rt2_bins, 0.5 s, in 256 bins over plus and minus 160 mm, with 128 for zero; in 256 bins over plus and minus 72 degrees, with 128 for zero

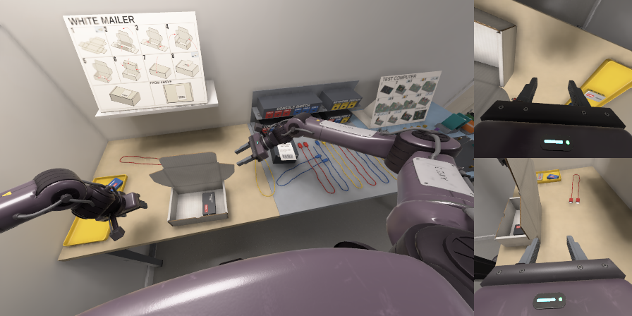R 541 -119 154, 7 82 -57, 100 -9 0, 55. L 419 306 111, 27 5 -96, -21 98 -1, 63. Base. Camera 130 -16 687, 60 -14 -78, -22 -98 0

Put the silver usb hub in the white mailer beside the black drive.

0 128 129 128 128 128 128 127 144 228 122 128 128 172 110 128 128 128
